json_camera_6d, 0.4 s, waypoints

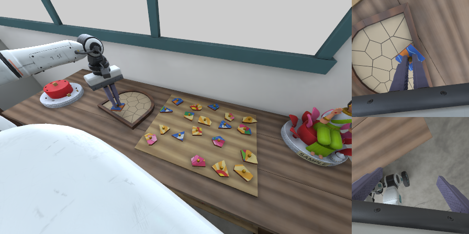R 443 276 167, 0 68 73, 49 64 -59, 128. L -285 -63 624, 0 68 73, -70 52 -49, 10. Base. Head 36 47. Camera 495, 0 -68 -73
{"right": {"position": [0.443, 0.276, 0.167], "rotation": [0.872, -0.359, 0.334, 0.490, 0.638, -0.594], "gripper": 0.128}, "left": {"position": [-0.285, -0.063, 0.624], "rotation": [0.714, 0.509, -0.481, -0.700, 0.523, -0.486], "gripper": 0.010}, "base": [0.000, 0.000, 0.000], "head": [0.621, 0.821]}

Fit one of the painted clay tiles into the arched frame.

{"right": {"position": [0.443, 0.277, 0.167], "rotation": [0.872, -0.359, 0.334, 0.490, 0.638, -0.594], "gripper": 0.128}, "left": {"position": [-0.355, -0.096, 0.669], "rotation": [0.468, 0.647, -0.602, -0.884, 0.342, -0.319], "gripper": 0.006}, "base": [0.000, 0.000, 0.000], "head": [0.619, 0.821]}
